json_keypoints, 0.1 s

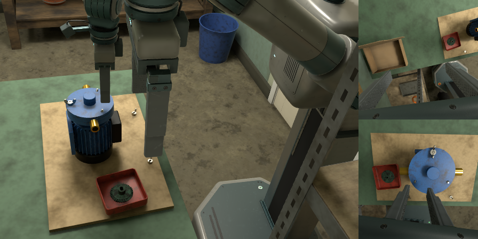R 659 34 1088, 1 0 -100, -4 -100 0, 40. L 620 452 1374, 0 0 -100, 0 -100 0, 128. Camera 698 886 1761, -21 -72 -66, -97 20 9
{"right": {"points": [657.7, 34.4, 1208.4, 660.4, 64.0, 1088.3, 657.9, 3.7, 1088.5]}, "left": {"points": [620.4, 452.4, 1493.8, 620.1, 378.3, 1373.9, 620.3, 526.3, 1373.8]}}

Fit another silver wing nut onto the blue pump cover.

{"right": {"points": [588.0, 55.4, 1187.8, 581.4, 84.7, 1067.8, 595.4, 26.0, 1067.8]}, "left": {"points": [620.4, 452.5, 1493.6, 620.2, 378.5, 1373.6, 620.4, 526.5, 1373.7]}}
